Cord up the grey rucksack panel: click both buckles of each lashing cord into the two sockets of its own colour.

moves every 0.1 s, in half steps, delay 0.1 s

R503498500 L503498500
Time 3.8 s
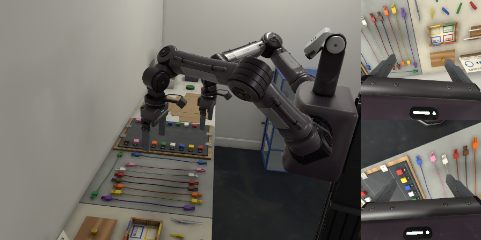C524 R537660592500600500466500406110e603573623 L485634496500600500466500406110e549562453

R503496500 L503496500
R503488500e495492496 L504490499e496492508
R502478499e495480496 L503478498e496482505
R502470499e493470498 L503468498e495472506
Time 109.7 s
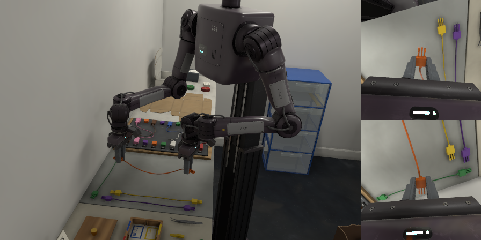C524 R446690556500600500455500411021e501627621 L516690541500600500455500411020e601623527

R485498582500548500500 L464498545500548500500
R486498577500544500500 L468498540501544502500
R489500554500534500500 L478500530500532500500
R493500533501520502500 L486500518500520500500
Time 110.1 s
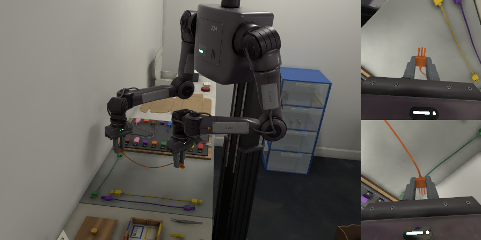C524 R442690574501600499425500433021e510629627 L507690551500600500425500433020e590627528

R497500515503510500500 L495500506501510502500
hold
R503498498500500500500 L503500500500500500500
R504498499
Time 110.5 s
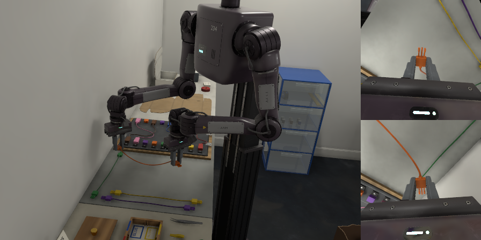C524 R440690579500600500419500441021e511629628 L505690553500600500419500441020e587628528

hold
B500499497
B499498489
B499496477
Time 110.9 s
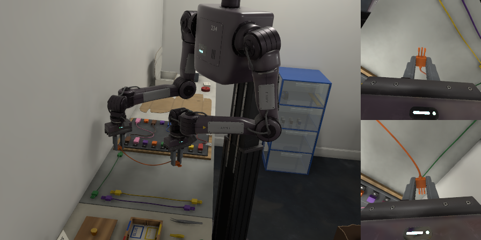C524 R440690579500600500419500441021e511630628 L505690554500600500419500441020e586628528

B498494465
B498492455
B497490446
B496488438
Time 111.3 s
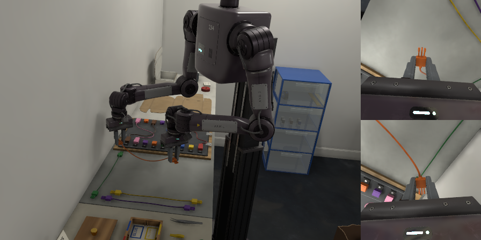C524 R439690593500600500414500450021e515630636 L501690562500600500414500449020e580628528

B495487432
B496487428
B496487425
B495486424
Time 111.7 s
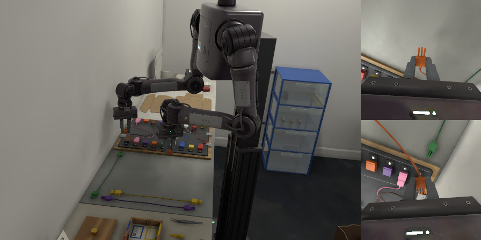C524 R442690624500600500405500468021e524630649 L496690580500600500405500468020e566628531

B495486426
B496487429
B496488434
B496489440
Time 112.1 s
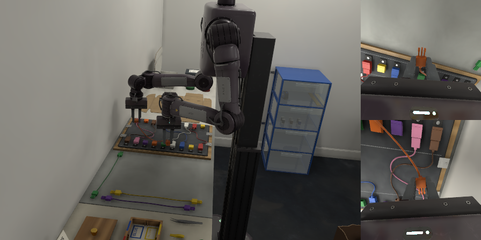C524 R452690656500600499400500491021e538630662 L495690601500600500400500491020e551628537

B497491449
B498493459
B498494470
B499496481
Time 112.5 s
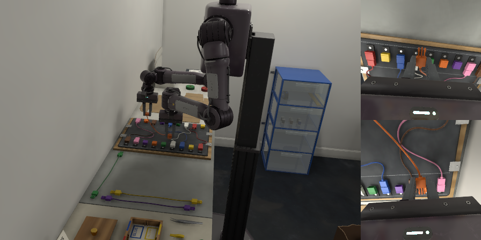C524 R464690677500600499400500507021e549630669 L497690616500600500400500507020e542628544

hold
hold
hold
B500500499
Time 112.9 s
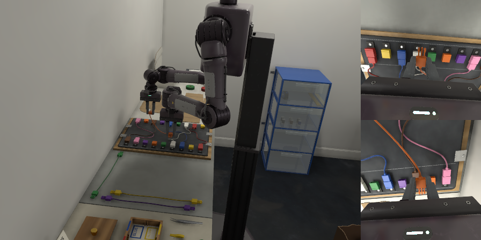C524 R466690681500600499401500510021e551630670 L497690619500600500401500510020e540628545

hold
hold
hold
hold
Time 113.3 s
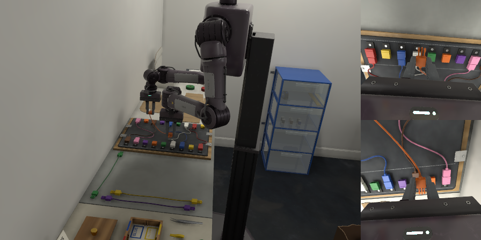C524 R466690681500600500401500511021e552630670 L497690619500600500401500510020e540628545

R498506497 L492508509
R491518495 L479518521
R482534493 L459534545
R475546491 L444548561
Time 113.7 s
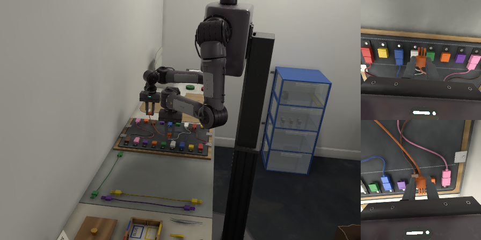C524 R465692681500600500401500511021e551629672 L495692621500600500401500510020e537629547

R474546490501498502500 L437546566
R477538490 L440540564
R485532491 L457532546501498502500
R492526493 L477526525
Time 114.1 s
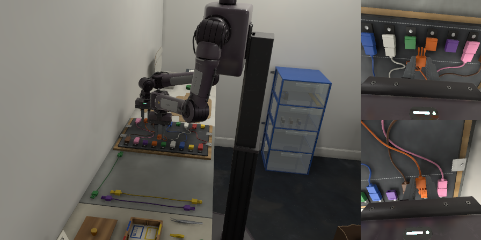C524 R460702679500600500400500510021e545628679 L482702635500600499401500510020e520629560

R499518496 L493520510
R502512499 L498514501
R502506499
L500502497
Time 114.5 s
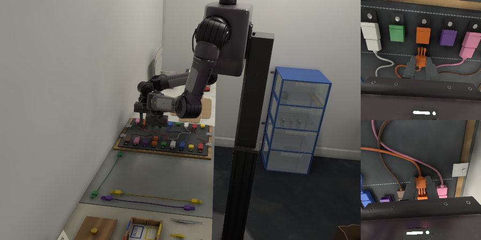C524 R458707678500600500400500510021e543627680 L478707639499600500400500510020e514628563

hold
hold
hold
L503498498
R502498496
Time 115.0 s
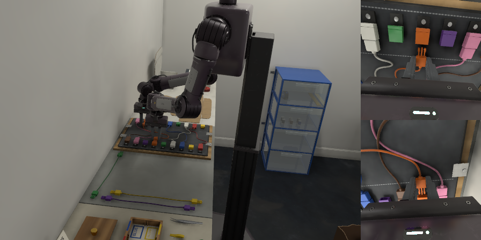C524 R458707679500600500400500510021e543627680 L478708639499600500400500510020e514628563

R501498494
hold
hold
hold
L502498499502500499500
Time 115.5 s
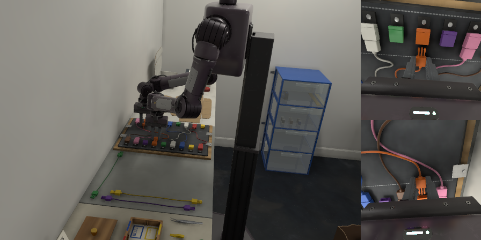C524 R458707678500600500400500510021e543627680 L478708639500600500400500510020e514628563

R502500503 L503498498
R503500508 L503498490
R504498515 L501498482
R505498519 L500498477
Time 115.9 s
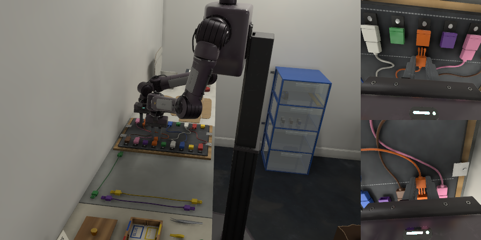C524 R458708679500600500400500510021e543627681 L478707638500600500400500510020e515628562

R504498522500498500500 L499500476
R504498525 L499500473
R504498525500500500500 L499498473
R504498525 L498498474
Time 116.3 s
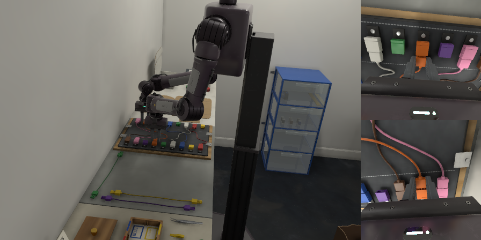C524 R459708685500600500400500509021e543627682 L478707633500600501400500510020e516628559

R505498529 L498500468497500500500
R504498535 L498500464
R504500538 L498500461
hold
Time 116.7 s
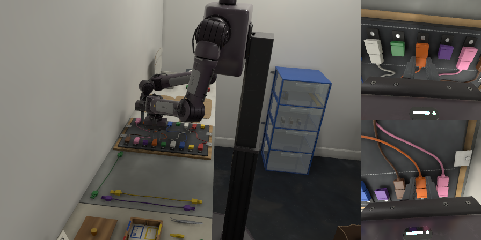C524 R459707685500600497400500508021e543627681 L478707632500600504400500510020e517629556

R504498535 L498500464
R502498526 L498500471
R502498516e495496519 L499500483
R501498504 L501498494
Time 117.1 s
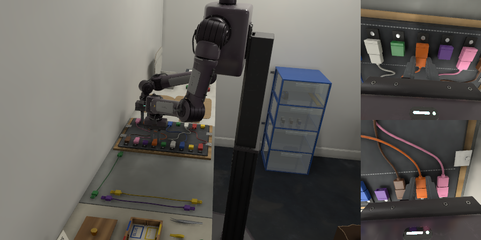C524 R459707685500600497400500508021e543627681 L478708632501600504400500510020e517628556

R501498494 L502498503
R500498493 L502498506
hold
hold
R500498497 L502498503
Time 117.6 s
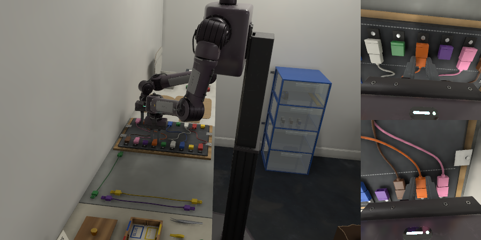C524 R459708685500600499400500509021e543627682 L478708632500600501400500510020e517628558

R502498499501500502511 L502498499500500500511
hold
hold
hold
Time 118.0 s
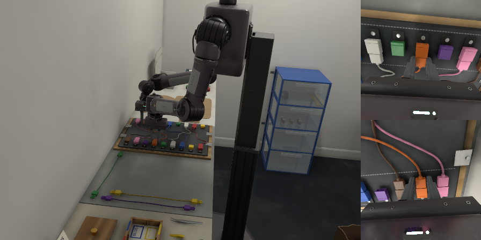C524 R459708685500600499400500509031e543627682 L478708632501600501400500510020e517629558

hold
hold
R500494500 L502496499
R502476499 L502478499
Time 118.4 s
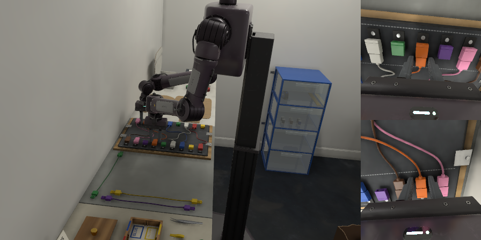C524 R459707685500600500400500509032e543627683 L478707632501600501400500510031e517629558

R502458496 L503458498
R500450487500494500500 L506448488500496500500
R495450474500486500500 L506450472500488500500
R485468448502474499500 L512470443500472500500
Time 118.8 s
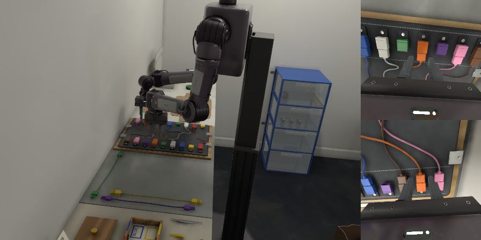C524 R459699684499600500400499506032e544628679 L479698631501600501400501507031e522629558

R477488421502460499500 L517492417500458500500
R474498407500450500500 L518502398498452501500
R473498400500446500500 L521500393500448500500
R474498401500448500500e447484490 L522500395500448500500
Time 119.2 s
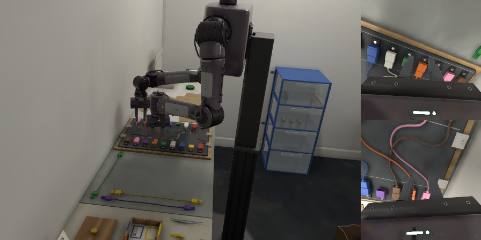C524 R453696666500600500403500474032e539627676 L482696612500600501403500475031e535629549

R476498413500454500500e445480491 L521500406500452500500
R483500435498466501500 L515500431500464500500
R490500460498478501500 L510500457497478500500
R497498482499490498500 L505500481497490500500
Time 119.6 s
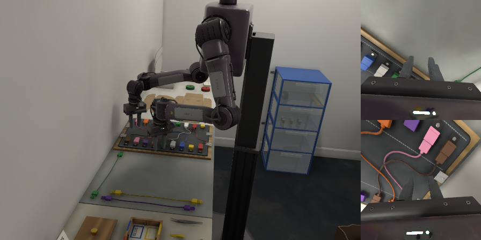C524 R449696649500600501416500446032e530624674 L485696594500600501416501446031e550624539

hold
R501498502498500501500
hold
hold
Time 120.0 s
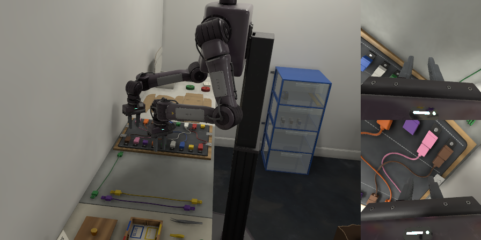C524 R448696648500600500417500444032e528623673 L486696593501600500417501444031e551624538

hold
R503500500
B500500503
B500502510
B501503520
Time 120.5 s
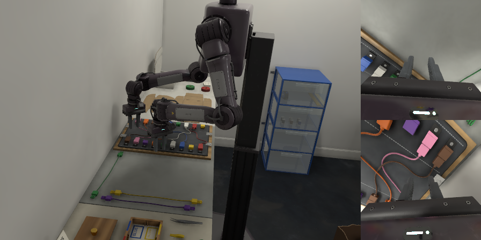C524 R448696648500600500418500443032e528623673 L486696592500600500417501444031e551624538

B502505531
B502507541
B502509550
B502509557
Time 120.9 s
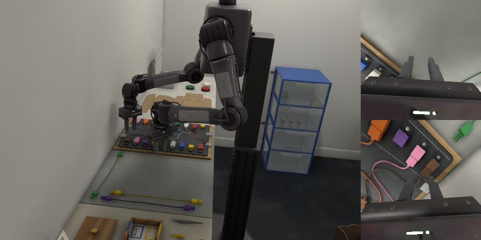C524 R444696636500600500423500436032e522623668 L487696584500600500423500437031e557624535

B502510564
B502512570
B502513574
B502513576
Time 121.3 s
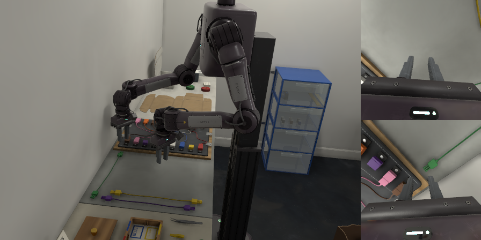C524 R439696608500600500437500423032e509623655 L491696565500600500436501423031e569624531

B502512578
B503512577
B503512575
B502512572
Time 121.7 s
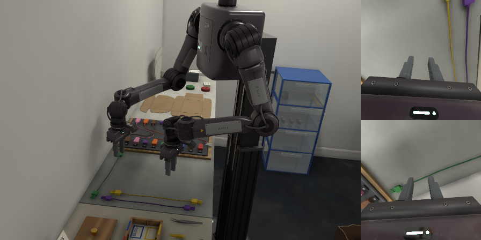C524 R441696573500600500457500410032e498623636 L502696544500600501457501410031e586624530

B502511568
B502510561
B502509554
B502508546
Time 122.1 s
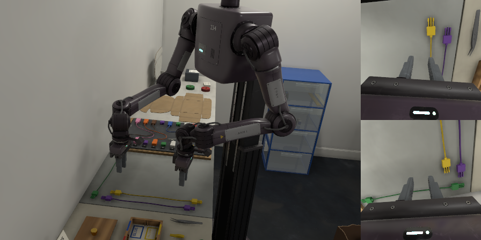C524 R450696544500600500477500403032e492623617 L515696529500600501476501403031e600624532

B501506536
B501504526
B501502516
hold
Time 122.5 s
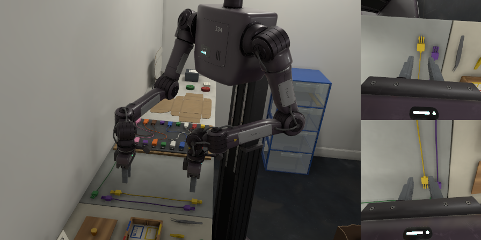C524 R457696529500600500488500401032e490623606 L523696521500600501488501401031e608624535

hold
hold
hold
hold
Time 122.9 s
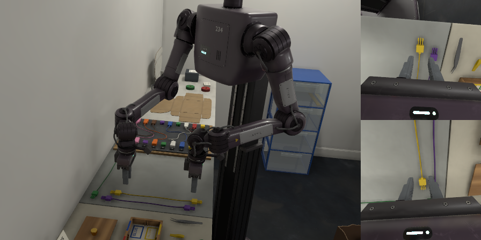C524 R457696528500600500489500401032e490623605 L524696521500600501489501401031e608624535

R500500500 L501502502
R491512502 L502512503
R480526503 L504526502
R467546503500498500500 L504546502498498501500
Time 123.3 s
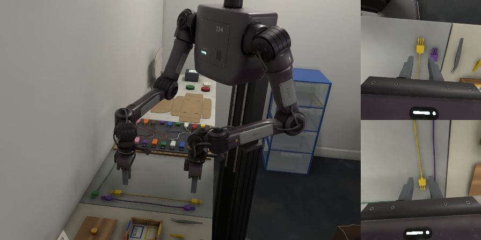C524 R457697528500600500489500401032e489623605 L524698521500600501489501401031e608624534

R460562503 L504560505498496501500
R468556504 L505556504
R485540504 L504542502
R497524502 L504526502
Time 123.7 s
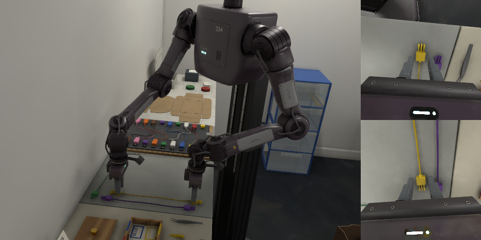C524 R449709528500600500490500400032e482619601 L525709521500600500491500400031e608623524

R501512504 L502512503
L500504503
hold
hold
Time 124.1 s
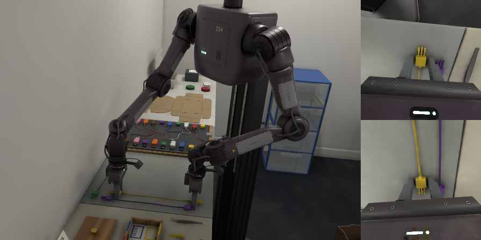C524 R448713528500600500490500400032e482618599 L525713521500600500491500400031e607623522

R501498502500500500468 L501498502500500500468
hold
hold
hold
hold
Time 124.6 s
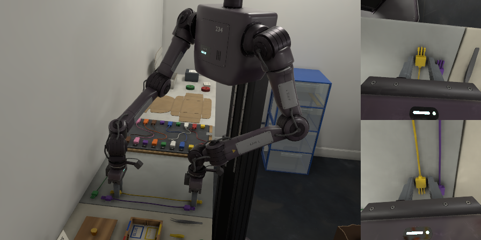C524 R448713528500600500490500400023e482618599 L525713521500600500491500400030e607623522

hold
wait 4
R501498504
hold
hold
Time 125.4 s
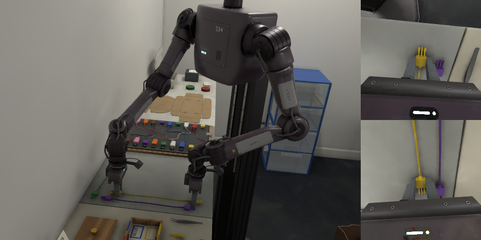C524 R448713528500600500490500400021e482618599 L525713521500600500491500400020e607623522

hold
R501476502 L500476503
R502448503 L500448503
R506418518500504500500 L500418507500504500500
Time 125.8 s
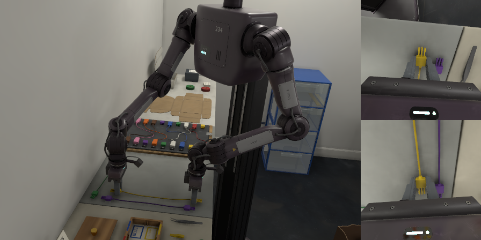C524 R448710528500600500490500400021e482618600 L525709521500600500491500400020e608623523

R510400540500510500500 L502400509500510500500
R519416577500518500500 L501418514499520498500
R526448609500528500500 L496450521499528498500
R532478627502532499500 L490476526499532498500
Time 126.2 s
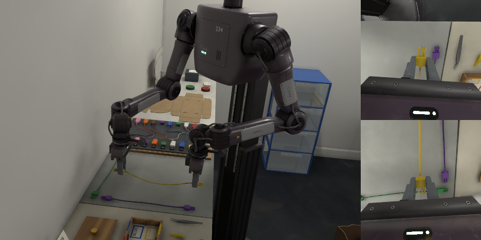C524 R451691540500600499480499402021e493625611 L525692523499600500480500402020e610623536

R536496629502534499500e590518567 L486492531500534500500
R542502627503536500500 L483500533500534500500
R545502624502536499500 L480500536500534500500
R550502621502534499500 L478500540500534500500
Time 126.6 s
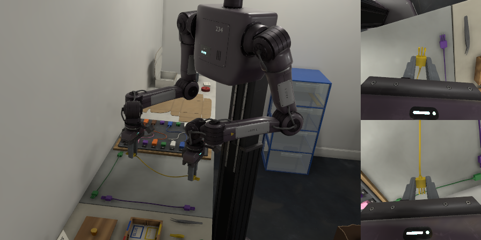C524 R459690568499600500455499411021e514630626 L521690530500600500455500411020e606625536

R553500618500534500500 L477500543500534500500
R555500617500534500500 L471498545500534500500
R557502613500534500500e570458578 L465498547501534502500
R560502608500536500500e561446589 L463500551500534500500
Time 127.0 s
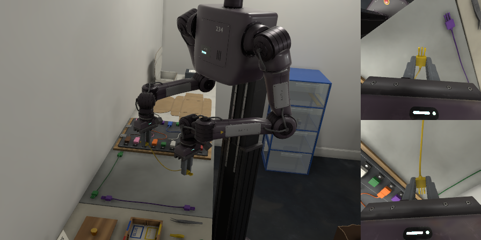C524 R471690594500600499433499425021e534625643 L515690540500600500433500426020e600627533

R563500605500534500500 L462500552500534500500
R564500600500532500500 L460498553500534500500
R564500590500530500500 L462498549500530500500
R550500565500524500500e532430558 L471500538501522502500
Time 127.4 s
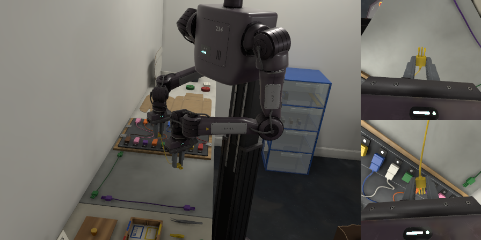C524 R484690617499600499417499445021e548610663 L506690551500600499416500445020e589629532

R532500541500514500500 L481500525503514500500
R516500518502506499500 L491498512502508499500
L498498501500502500500
L503500498
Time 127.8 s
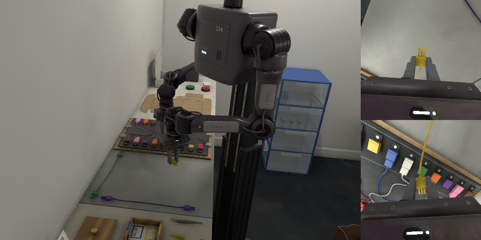C524 R490690625500600500412500453021e553599671 L502690556500600500411500454020e582630534

hold
hold
R503498500
hold
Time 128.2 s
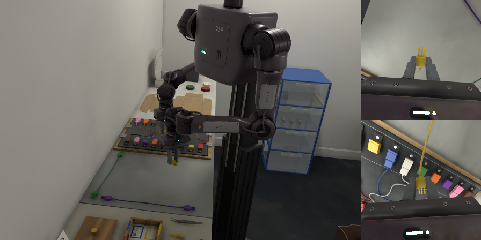C524 R490690625500600500412500453021e553599671 L502690556500600500411500453020e583630533

L504500499
hold
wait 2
B500500499
B497498493
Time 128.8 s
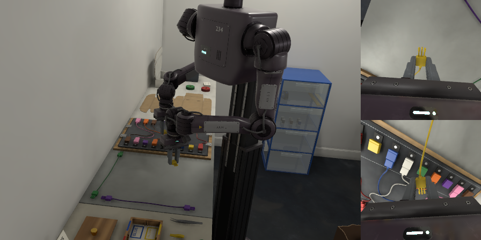C524 R490690625500600500412500453021e553599671 L502690556500600500412500453020e583630533

B492496481
B486493467
B480491454
B475489444
